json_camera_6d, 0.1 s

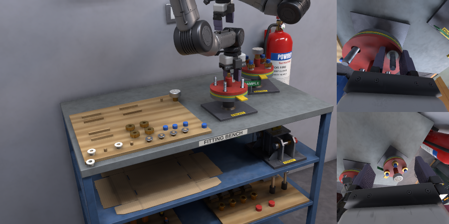R 258 -409 1604, 13 83 54, 60 -50 62, 94. L 263 -138 1432, 6 91 42, 92 -21 32, 35. Base. Camera 609, -6 -91 -42
{"right": {"position": [0.258, -0.409, 1.604], "rotation": [-0.790, -0.242, 0.563, 0.598, -0.504, 0.623], "gripper": 0.094}, "left": {"position": [0.263, -0.138, 1.432], "rotation": [-0.375, -0.370, 0.850, 0.925, -0.210, 0.317], "gripper": 0.035}, "base": [0.000, 0.000, 0.000]}

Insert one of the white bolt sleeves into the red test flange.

{"right": {"position": [0.258, -0.409, 1.604], "rotation": [-0.790, -0.242, 0.563, 0.598, -0.504, 0.623], "gripper": 0.094}, "left": {"position": [0.263, -0.140, 1.431], "rotation": [-0.375, -0.370, 0.850, 0.925, -0.209, 0.317], "gripper": 0.038}, "base": [0.000, 0.000, 0.000]}
